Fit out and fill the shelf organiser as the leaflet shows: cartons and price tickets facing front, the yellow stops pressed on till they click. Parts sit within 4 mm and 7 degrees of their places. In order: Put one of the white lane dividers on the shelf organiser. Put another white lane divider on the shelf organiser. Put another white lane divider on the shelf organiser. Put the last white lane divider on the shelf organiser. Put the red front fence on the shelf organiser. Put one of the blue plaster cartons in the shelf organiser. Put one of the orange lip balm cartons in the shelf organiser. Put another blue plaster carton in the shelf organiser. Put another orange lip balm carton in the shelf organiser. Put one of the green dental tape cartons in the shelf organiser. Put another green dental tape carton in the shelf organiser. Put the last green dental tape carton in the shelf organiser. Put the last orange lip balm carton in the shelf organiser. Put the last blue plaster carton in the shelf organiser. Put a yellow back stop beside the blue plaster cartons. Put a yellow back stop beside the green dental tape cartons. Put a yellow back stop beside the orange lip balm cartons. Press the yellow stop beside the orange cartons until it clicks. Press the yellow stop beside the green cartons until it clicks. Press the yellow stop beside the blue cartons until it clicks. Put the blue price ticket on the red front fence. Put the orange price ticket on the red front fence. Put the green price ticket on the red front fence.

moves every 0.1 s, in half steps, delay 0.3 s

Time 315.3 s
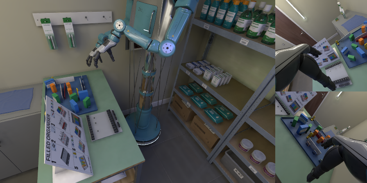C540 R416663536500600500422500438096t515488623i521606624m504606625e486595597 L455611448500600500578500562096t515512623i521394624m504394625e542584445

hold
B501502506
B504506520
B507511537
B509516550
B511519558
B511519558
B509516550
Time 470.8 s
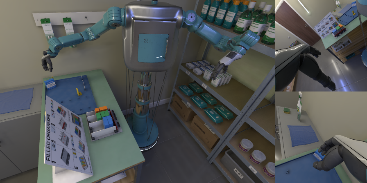C540 R339654490495596472415510552036t515522625i521572625m504572626e418602539 L621609426500600500584500554096t515512623i521394624m504394625e653592499

R477508521499508507500
hold
hold
hold
hold
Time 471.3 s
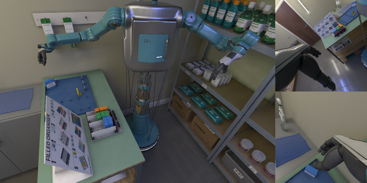C540 R323652506480593468424506564036t515522625i521572625m504572626e417603538 L621609426500600500584500554096t515512623i521394624m504394625e653592499

hold
R499500498
hold
R499500498
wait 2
R500502500
R500508500e506518493 L500508500e501504502
R500520500e509542485 L500522500e503516503
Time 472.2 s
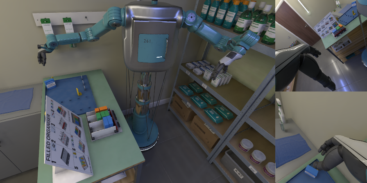C540 R323652505480593468424506564036t515522625i521572625m504572626e417603537 L621609426500600500584500554096t515512623i521394624m504394625e653592499

R500536500e511562480 L500536500e503530503
R500548500e511570475 L500548500e503540503
R500554500e511568475 L500554500e502542504
R500550500e508562479 L500552500e502540504
R500544500e506556484 L500544500e503538501
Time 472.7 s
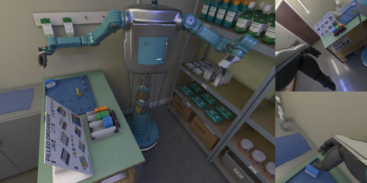C540 R323658505480593468424506564036t515522625i521572625m504572626e419611534 L621615426500600500584500554096t515512623i521394624m504394625e653595500

R500544500e506554484 L500542500e503540501
R500540500e506552484 L500540500e502538499
R500536500e505550487 L500538500e504536498
R500538500e504552485 L500538500e504536500
R500542500e504554480 L500542500e504538500
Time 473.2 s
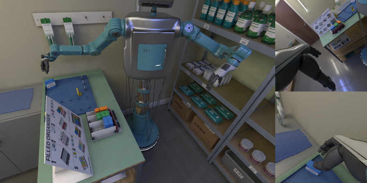C540 R323671505480593468424506564036t515522625i521572625m504572626e421627529 L621628426500600500584500554096t515512623i521394624m504394625e654606500

R500540500e504554479 L500538500e504536500
R500528500e503548481 L500526500e505530498
Re502530484
hold
hold
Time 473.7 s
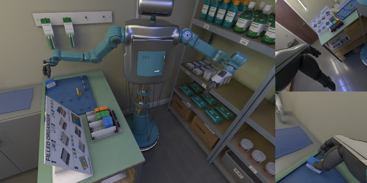C540 R323681505480593468424506564036t515522625i521572625m504572626e422641524 L621638426500600500584500554096t515512623i521394624m504394625e655616501

hold
hold
R500528500497498499500
R500554500
R500562500
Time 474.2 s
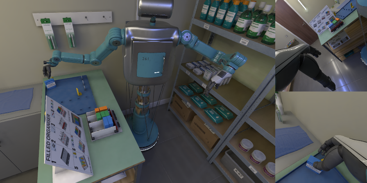C540 R323681505480593468424506564036t515522625i521572625m504572626e422645522 L621639426500600500584500554096t515512623i521394624m504394625e656618500

R500552500500498500500
R500530500
R501510502
hold
hold
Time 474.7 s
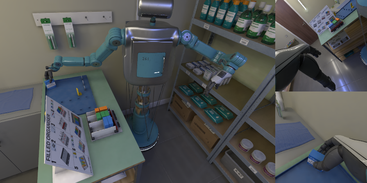C540 R323694505481592467423507563036t515522625i521572625m504572626e423647520 L621639426500600500584500554096t515512623i521394624m504394625e655618500

hold
hold
hold
R498500501
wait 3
Rt501506500i500495500m500494500
hold
Rt500506500i500495500m500494500
Rt500505500i500495500m500494500
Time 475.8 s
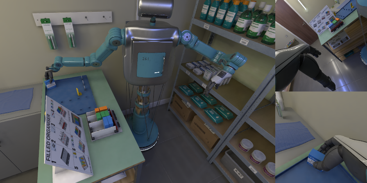C540 R322694505481592467423507563036t515522625i521572625m504572626e423647520 L621639426500600500584500554096t515512623i521394624m504394625e655618500

Rt500502500i500495500m500494500
Ri500499500m500498500
Rt500506498i499498499m501499498
Rt501511497i499496498m501498498
Rt501513497i499494498m500496498
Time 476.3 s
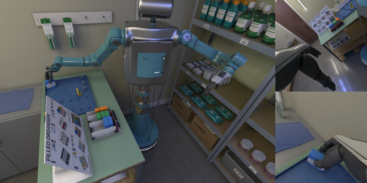C540 R322694505481592467423507563023t515527625i521565626m504565626e423647520 L621639426500600500584500554096t515512623i521394624m504394625e655618500

Rt501511497
hold
Rt500510497i500493498
hold
hold
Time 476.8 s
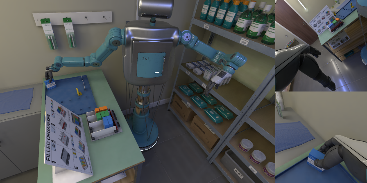C540 R322694505481592467423507563022t515529624i521565625m504565626e423647520 L621639426500600500584500554096t515512623i521394624m504394625e655618500

R501478502
R504454498
R518428485499494498500
R534414469500486496500
R558420448501478493500
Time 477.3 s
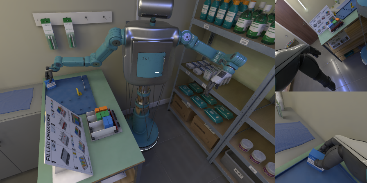C540 R322692505481592467423507563022t515529624i521565625m504565625e423647520 L621639426500600500584500554096t515512623i521394624m504394625e655618500

R578440430500470489500
R591462420499466487500
R597476413499466487500
R598486410500466489500e521512504
R600490411500466489500e518510501
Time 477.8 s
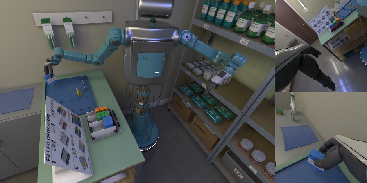C540 R334673495490593465415510551022t515529624i521565625m504565625e426647525 L621639426500600500584500554096t515512623i521394624m504394625e655618500

R600490411500466489500e513510494
R599490409500468489500
R598490410500470491500
R598490410499470492500
R599488409499472492500
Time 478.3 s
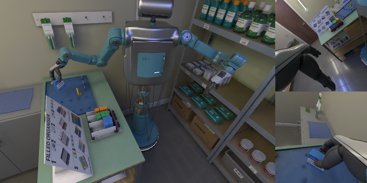C540 R361669471509593465404518523022t515529624i521565625m504565625e432650525 L621639426500600500584500554096t515512623i521394624m504394625e655618500

R599488409499472494500
R599488409499474494500
R600490411499476494500e489506450
R600490411498476495500
R600490411498476495500
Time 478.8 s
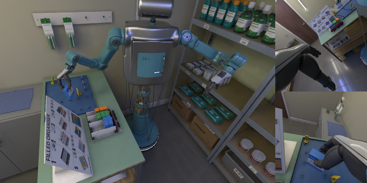C540 R388666448523592469403524498022t515529624i521565625m504565625e432654517 L621639426500600500584500554096t515512623i521394624m504394625e655618500

R600488411497478497500
R598488412497480497500
R598490412496480495500
R598494412496482495500
R596504415495484498500
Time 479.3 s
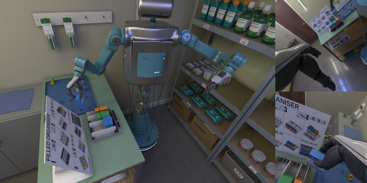C540 R415663424533591474406527477022t515529624i521565625m504565625e430656501 L621639426500600500584500554096t515512623i521394624m504394625e655618500

R588518423495486498500
R563532445495490498500
R535538471497494497500e515506500
R513526490e503504507
R504510498
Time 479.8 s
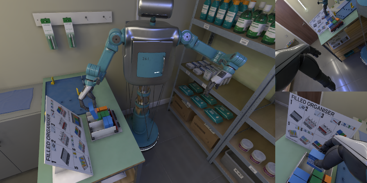C540 R441664401538590477412528462022t515529624i521565625m503565626e436657480 L621639426500600500584500554096t515512623i521394624m504394625e655618500

hold
R500500500
R500504500498500501500
R502524499498498501500
R505546496499496503500
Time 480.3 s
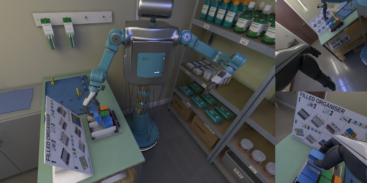C540 R446669397540589476413528459022t515529624i521565625m504565626e438658480 L621639426500600500584500554096t515512623i521394624m504394625e655618500

R505564498
R504572498
R503572501
R503566501
R503548503t499510498i500494499
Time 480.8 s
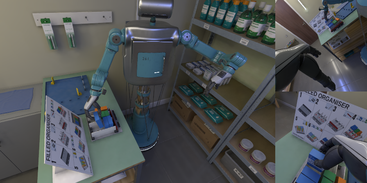C540 R446678396539589477414527457022t515529624i521565625m504565626e439659484 L621639426500600500584500554096t515512623i521394624m504394625e655618500

R503528503
R503512501
hold
R500500500
hold
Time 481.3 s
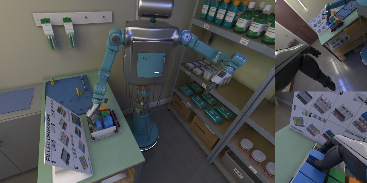C540 R447692396539589477414526457022t514529624i521565625m503565626e442661490 L621639426500600500584500554096t515512623i521394624m504394625e655618500

Rt501508498i500496499
Rt500503500i500499500m500499500
Rt500499500i500501500m500501500
Rt500499500i500501500m500502500
Rt500498500i500502500m500502500
Rt500498500i500503500m500503500
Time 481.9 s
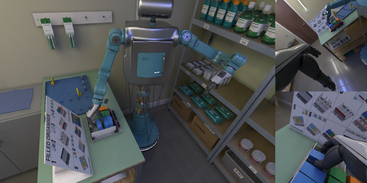C540 R447693396539589476413526457023t514528625i521565626m503566626e443661490 L621639426500600500584500554096t515512623i521394624m504394625e655618500

Rt500496500i500504500m500503500
Rt500497500i500502500
Rt501499500i500501500
hold
R500498500
R500494500
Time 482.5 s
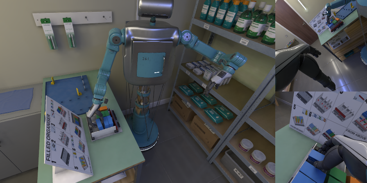C540 R447693396539589476413526457032t514523625i521570626m503570626e443661490 L621639426500600500584500554096t515512623i521394624m504394625e655618500

R500488500
R500484500e489496494
R500480500e489496494
R500474500
R500470500
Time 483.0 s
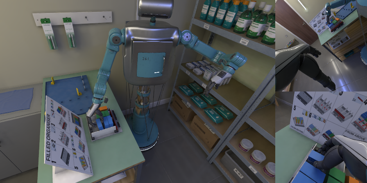C540 R447691396539589476413526457031t514524625i521570626m503570626e443661490 L621639426500600500584500554096t515512623i521394624m504394625e655618500

R500480500
hold
hold
hold
Rt501499500i500502500m501499499
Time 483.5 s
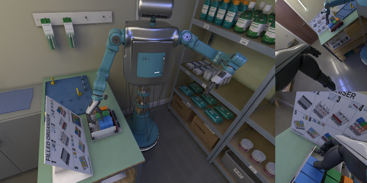C540 R447685396539589476413526457031t514524625i521570626m503570626e441660488 L621639426500600500584500554096t515512623i521394624m504394625e655618500

Rt501491501i499511502m501490493
Rt500479501i497523501m501478477
Rt500470499i495530498m502477462
Rt500472497i495524497m503485462
Ri497515497m502494475
Rm500499487
Rm500499493
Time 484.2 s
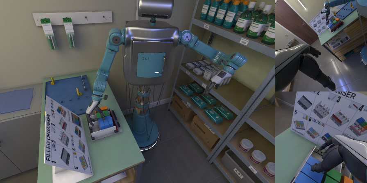C540 R447685396539589476413526457049t515506626i519591627m504549604e441660488 L621639426500600500584500554096t515512623i521394624m504394625e655618500

hold
hold
R490486511501500502500t500510501i499496501m500500499
R477474526502502504500t500516502i499490502
R451480553505504506500t500517501i500489501
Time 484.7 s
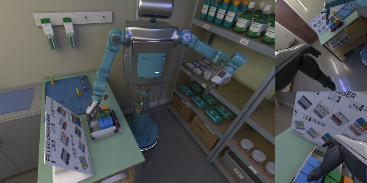C540 R447685396539589476413526457072t515488623i516606624m506544575e441660488 L621639426500600500584500554096t515512623i521394624m504394625e655618500

R430492578508504507500t500514500i500487500
R416498591509506509500t500512500i500489500
R413502594511506510500t500512500i500488500
R413504594512506512500t500513500i500487500e467470587
R410502593512506512500t500511500i500488500
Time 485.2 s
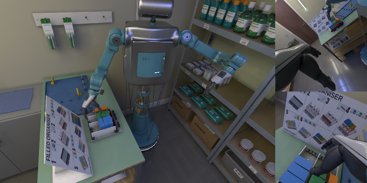C540 R437682407534591478411524460048t515506624i515593625m506544575e436658496 L621639426500600500584500554096t515512623i521394624m504394625e655618500

R410502593511506510500t500509500i500488500
R410504593511506510500t500508500i500488500
R410504593511506510500t500508500i500488500
R410504591514508511500t500501500i500497500
R407504590514508511500t501504499i501495499m500500499e493460558
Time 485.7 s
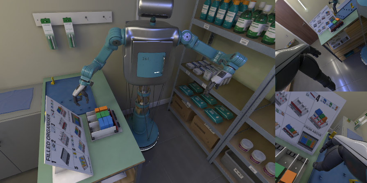C540 R413682433524596486407519467022t515522624i515575625m506544575e429651519 L621639426500600500584500554096t515512623i521394624m504394625e655618500

R407504590514506511500t500501500i500497500m499500500e493458553
R407502590513506509500t500503500i500496500e496462546
R407502590513508509500t500503500e497464537
R406504588516508510500t500501500
R406504588516506510500t500505499i500494499m501500499e498484516
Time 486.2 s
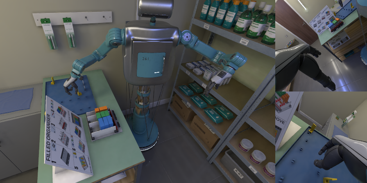C540 R388683459514599496404513475010t515529624i516564625m506544574e428640536 L621639426500600500584500554096t515512623i521394624m504394625e655618500

R405504587516506510500t500499500i500499500m501500500e501496508
R405504587516506510500t500503499i500496499m500500499e496494502
R405502587516506510500t500500501i500503501m500500501e491500491
R405504587517506508500e483496488
R404506583517506508500
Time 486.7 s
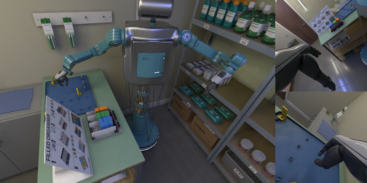C540 R363684483507599509402508482004t515532624i516559625m506543574e427634543 L621639426500600500584500554096t515512623i521394624m504394625e655618500

R402504584518506510500
R405504580518506510500
R410508573517506508500
R431514555514504507500
R457520535509504505500
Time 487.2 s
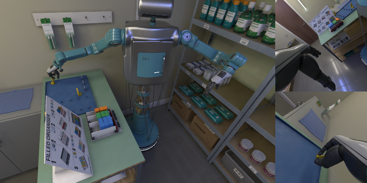C540 R337685508501597523401504489005t515532625i516561626m506543575e421631540 L621639426500600500584500554096t515512623i521394624m504394625e655618500

R479514516506502504500
hold
hold
hold
hold
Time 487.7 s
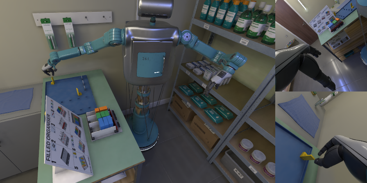C540 R321688521498594533400501493005t515532625i516561626m506543575e413627533 L621639426500600500584500554096t515512623i521394624m504394625e655618500

hold
hold
R500502500
R499502498
hold
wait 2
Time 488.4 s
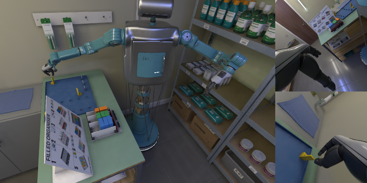C540 R321689521498594534400500493005t515532625i516561626m506543575e413628533 L621639426500600500584500554096t515512623i521394624m504394625e655618500

R501518502
R503536501
R501540502500502500500
R500534500
R500522500
R500508500
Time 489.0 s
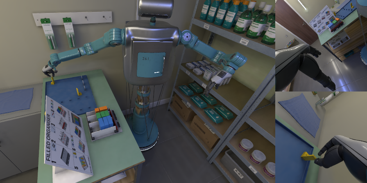C540 R321692521498594534400500493005t515532625i516561626m506543575e413629531 L621639426500600500584500554096t515512623i521394624m504394625e655618500

hold
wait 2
Rt500504500i500496500
Rt500506500i501493500
Rt500506500
Rt500506499i501493499
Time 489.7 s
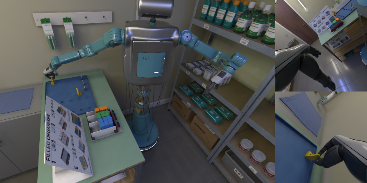C540 R321697521498594534400500494005t515532625i516561626m506543575e412631529 L621639426500600500584500554096t515512623i521394624m504394625e655618500

Rt499506499i500494499
Rt500504498i500495498m500500499
Rt501508497i502490496m500500497
Rt502513495i503486494
Rm500500497
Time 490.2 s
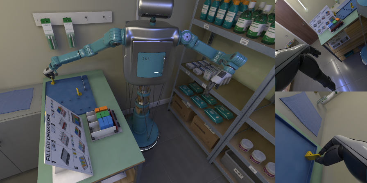C540 R321697521498594534400500494000t515538625i516555626m506543575e412631529 L621639426500600500584500554096t515512623i521394624m504394625e655618500

R500496500m500500497
R502480499m500500497
R504458498m500500497
R518432485
R538418468m500500497
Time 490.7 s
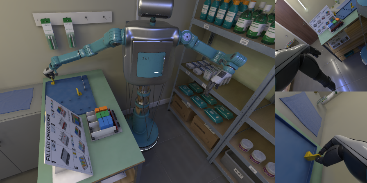C540 R321697521498594534400500494000t515539624i518553625m506544571e412631529 L621639426500600500584500554096t515512623i521394624m504394625e655618500

R565428449e533512534
R586448433e538526522
R595470424499498498500m500500497
R598486421
R600496420
